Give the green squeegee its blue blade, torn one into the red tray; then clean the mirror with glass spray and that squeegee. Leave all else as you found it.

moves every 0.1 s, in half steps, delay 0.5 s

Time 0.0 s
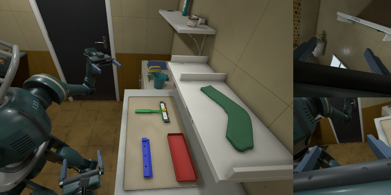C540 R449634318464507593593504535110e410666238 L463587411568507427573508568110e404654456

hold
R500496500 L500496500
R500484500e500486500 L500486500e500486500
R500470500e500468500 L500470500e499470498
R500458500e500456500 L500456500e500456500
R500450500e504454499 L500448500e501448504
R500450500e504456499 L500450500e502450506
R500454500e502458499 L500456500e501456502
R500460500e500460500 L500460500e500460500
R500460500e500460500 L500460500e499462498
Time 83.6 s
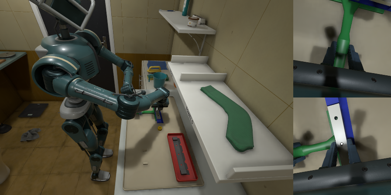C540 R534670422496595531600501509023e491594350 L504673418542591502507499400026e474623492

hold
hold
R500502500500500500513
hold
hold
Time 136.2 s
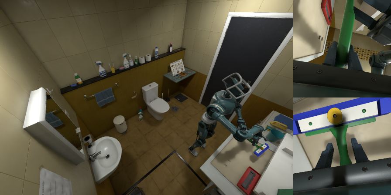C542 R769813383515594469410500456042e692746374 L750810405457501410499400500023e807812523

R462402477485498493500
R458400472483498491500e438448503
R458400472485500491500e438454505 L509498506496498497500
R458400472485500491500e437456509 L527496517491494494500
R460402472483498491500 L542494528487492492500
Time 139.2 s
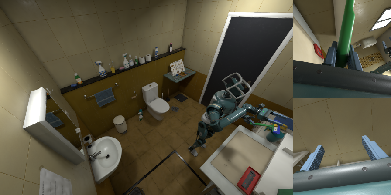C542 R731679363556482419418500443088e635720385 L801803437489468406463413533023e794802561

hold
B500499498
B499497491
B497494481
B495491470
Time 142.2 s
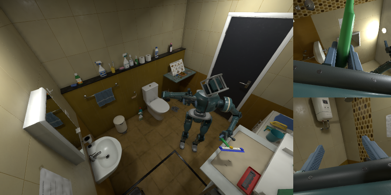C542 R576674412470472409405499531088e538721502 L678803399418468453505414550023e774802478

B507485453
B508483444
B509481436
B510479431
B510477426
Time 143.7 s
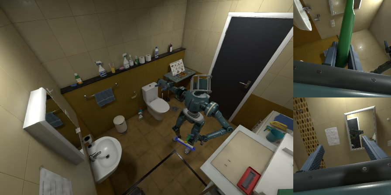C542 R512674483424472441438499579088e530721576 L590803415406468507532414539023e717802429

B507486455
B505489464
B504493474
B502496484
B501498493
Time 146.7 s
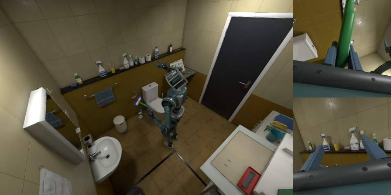C542 R520674642419472551553499585088e615721656 L482803546474468591547414483023e538802432

hold
R502500500
hold
hold
hold
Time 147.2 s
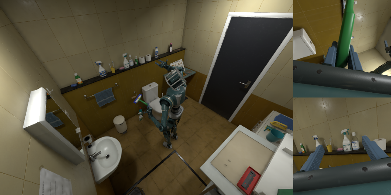C542 R525674648422472556559499581088e623721657 L481803554480468593546414480023e527802439

B501500501
B506502504
B515504509
B525507515
B534510520
B541513524
B548515529
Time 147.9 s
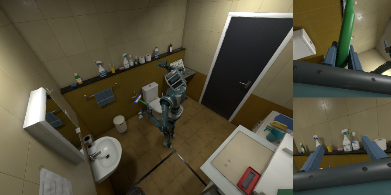C542 R525674647422472556558499581088e622721657 L481803554480468593546414480023e528802439

B553517533
B559518536
B563520538
B566521540
B567521541
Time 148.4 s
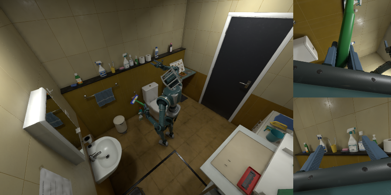C542 R504674649419472551554499584088e601721663 L466803553475468591547414483023e519802440

B566521540
B566521540
B563520539
B560519537
B555518534
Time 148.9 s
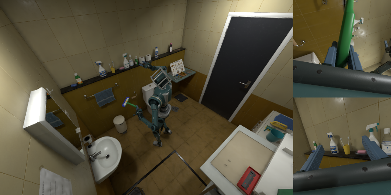C542 R457674647413472540542499591088e551721674 L432803546462468587549414489023e500802442

B550516530
B543513526
B535510521
B526508516
B518505511
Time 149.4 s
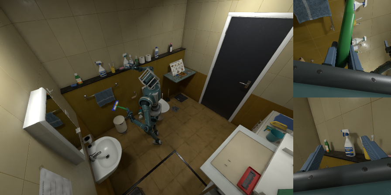C542 R406674637408472527528499596088e496721678 L397803534450468581550413497023e480802441

B510503506
hold
hold
hold
hold
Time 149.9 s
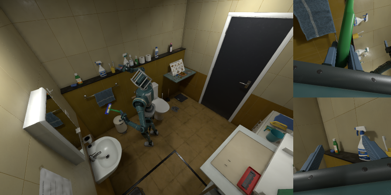C542 R376674627406472518519499598088e461721676 L376803524443468576550413501023e467802439

hold
hold
hold
R508498520498504498500
R516498544498510498500
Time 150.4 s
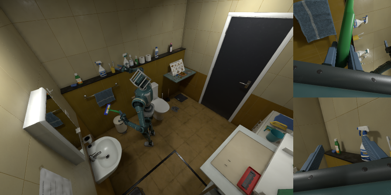C542 R374674626406472517518499598088e458721676 L374803523442468575550414502023e465802439

R528500568497516495500
R533504584495520493500
R537504595495522493500
R538502599495522493500
R540502603495524493500e548528513
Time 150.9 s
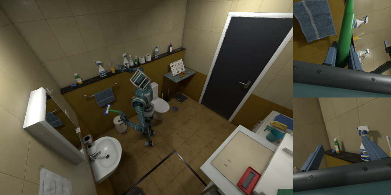C542 R374674627405473518519499598088e458721676 L374803523442468575550414502023e465802439

R540502601495524493500e545526510
R542504602495524493500e539528507
R542504602495524493500e534524504
R542504602495524493500
R542504600495524493500
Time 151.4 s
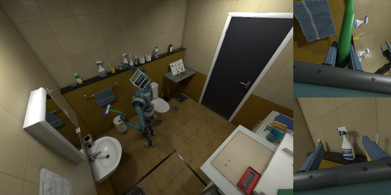C542 R382675649409479535536501593088e469728680 L374803523442468575550414502023e465802439

R540504599494524491500
R540502599493524493500
R540504599495522493500
R542504602495524493500
R536502600495522493500
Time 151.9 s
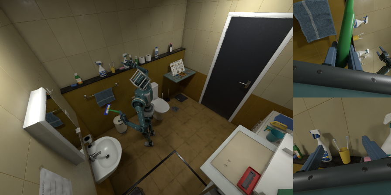C542 R394676677418487555555502583088e479735682 L374803523442468575550414502023e465802439

R526502601497520493500
R503502590499514496500
R484502574498510498500
R476500552
R478500532
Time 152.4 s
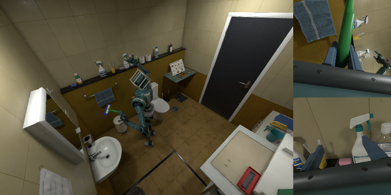C542 R405677703430496572572502570088e484739682 L374803523442468575550414502023e465802439

R489498516
hold
hold
hold
hold
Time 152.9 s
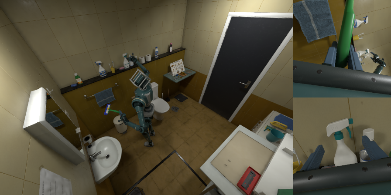C542 R405678725439500579579500561088e482739683 L374803523442468575550414502023e465802439

R487508514500502500500
R472516531500506500500
R456522551500508500500e482486499
R448520561500508500500
R449512566
R452506562500502500500
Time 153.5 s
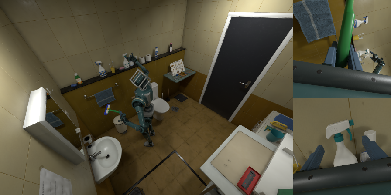C542 R404677727439500579579500561088e481738683 L374803523442468575550414502023e465802439

R464502550
R477502536
R490500519
hold
R500496498
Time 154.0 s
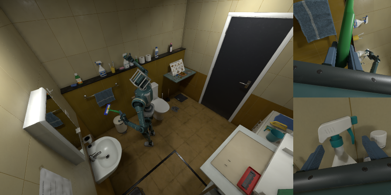C542 R393682741444500583583500556088e475735682 L374803523442468575550414502023e465802439

R500496498500500502472
hold
hold
R502498500500500500500
hold
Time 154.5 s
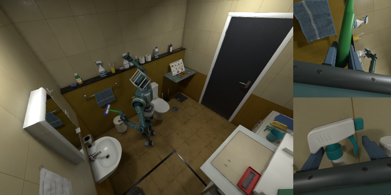C542 R387682749444500583583500556088e470732681 L374803523442468575550414502023e465802439

hold
hold
hold
hold
hold
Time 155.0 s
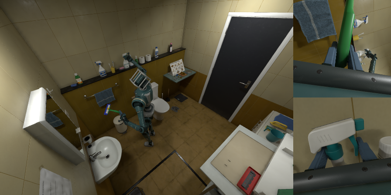C542 R387682749444500583583500556063e469732681 L374803523442468575550414502023e465802439

R503494496
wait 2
R508474491
R514456482
R529458455
R545474433
R556484421
R554488419500498502500
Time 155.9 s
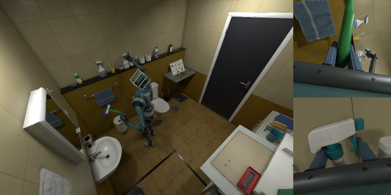C542 R387682749444500583583500556063e469732681 L374803523442468575550414502023e465802439

R545490413500490502500
R537492411500482500500
R524492413500474500500
R511492419500468502500
R500494427500464502500
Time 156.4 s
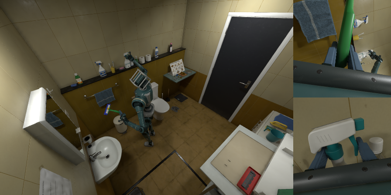C542 R397675734444500583583500556063e474732682 L374803523442468575550414502023e465802439

R495494432500462500500
R494494436500462500500
R494494436500462502500
R494494436500462500500
R496494434500462500500
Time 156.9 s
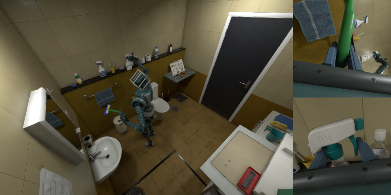C542 R403674712428500569569500572063e481737682 L374803523442468575550414502023e465802439

R498494435500462500500
R496494434500462502500
R496494436500464500500
R498496435500462500500
R500494433500462500500
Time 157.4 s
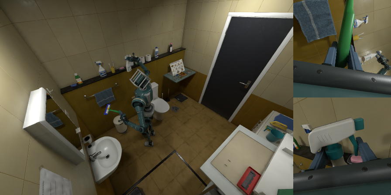C542 R401673695408500540540500592063e484739682 L374803523442468575550414502023e465802439

R500494435498464500500
R500494433498462500500
R500496433500462500500
R502494435500462500500e502494498
R502494433500462500500
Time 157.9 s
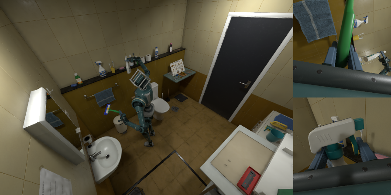C542 R400672678400500506506500600063e485740682 L374803523442468575550414502023e465802439

R504492434500464502500
R502496435500464500500
R504494436498462500500
R506494436498462498500
R508496436500462498500
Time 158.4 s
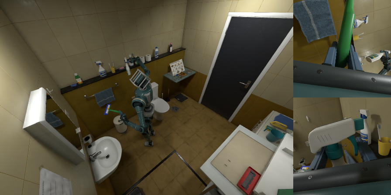C542 R400671660404500471471500596063e485739682 L374803523442468575550414502023e465802439

R508496436500462500500
R506494438498464500500
R508494438500464500500
R509494439500462500500
R509494439500462500500
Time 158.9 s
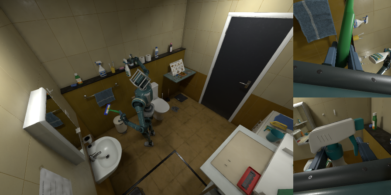C542 R401670643420500441441500580063e481736682 L374803523442468575550414502023e465802439

R508494438500462500500
R509496439500462500500
R509494441498464498500e463480491
R509494441498464498500
R511494441500462500500
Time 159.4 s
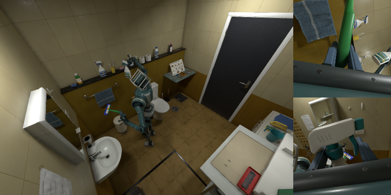C542 R403670627444500417417499556063e474732682 L374803523442468575550414502023e465802439

R511496443500462500500
R510496447500464498500
R509494451500468498500
R507494463500476500500
R505496472500482500500
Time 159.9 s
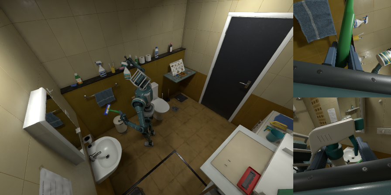C542 R404669610476500403403500524063e463727680 L374803523442468575550414502023e465802439

hold
R503498496
hold
hold
R502496500500500498500
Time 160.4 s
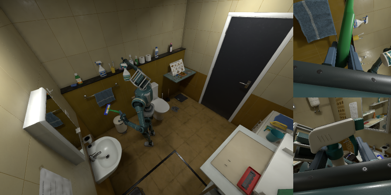C542 R406668598504500400400499496063e450724675 L374803523442468575550414502023e465802439

hold
B501501503
B504503510
R498498498 B508507521
B512512533
B516516544
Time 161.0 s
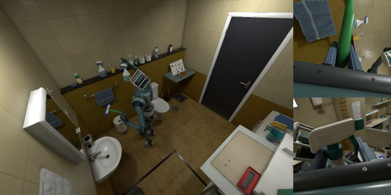C542 R406668597507500400400499493063e448724674 L374803523442468575550414502023e465802439

B520520554
B523522562
B525525568
B526527573
B527528577
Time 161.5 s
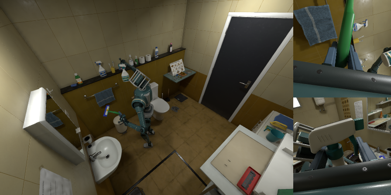C542 R400668592512500401401500488063e437723670 L372803515438468572550414505023e468802436

B528529579
B528529580
B527528577
B526527575
B525526570
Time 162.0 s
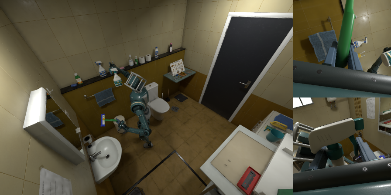C542 R378668562535500406406500465063e396723646 L368803481423468555548414516023e481802426

B523523563
B520519553
B516516545
B513512535
B509508524
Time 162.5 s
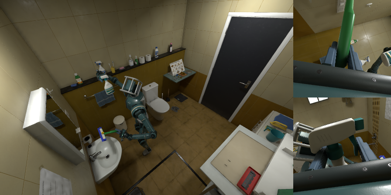C542 R362668519561500420420500439063e354723606 L376803439410468531541414529023e499802419

B504504512
hold
hold
hold
hold
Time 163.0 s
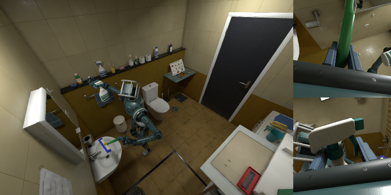C542 R358668489575500433433500425063e334724573 L387803413406468513535414536023e511802417

hold
hold
hold
hold
R503496496
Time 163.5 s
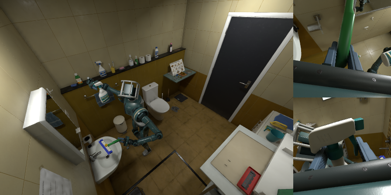C542 R358668486576500435435500424063e333724569 L389803411406468511534414537023e513802417

R508494481500502500500
R513492462500506500500
R520492439498508500500
R525492421498510500500
R529492412498512498500
R530492406498512498500e500470455
